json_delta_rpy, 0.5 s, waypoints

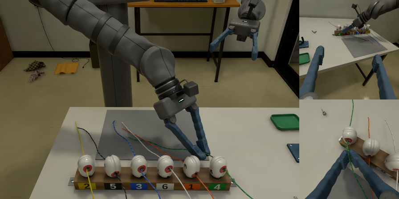R 744 89 52, 61 30 -73, 43 -90 0, 0. L 444 334 161, 68 -68 -27, -71 -71 0, 124. Camera 1130 -154 520, -79 23 -57, 28 96 0

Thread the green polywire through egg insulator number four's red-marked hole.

{"right": {"position": {"x": 16.6, "y": 8.4, "z": 10.1}, "rotation": {"roll": -1.5, "pitch": 2.7, "yaw": -7.6}}, "left": {"position": {"x": -0.1, "y": 0.2, "z": 0.0}}}
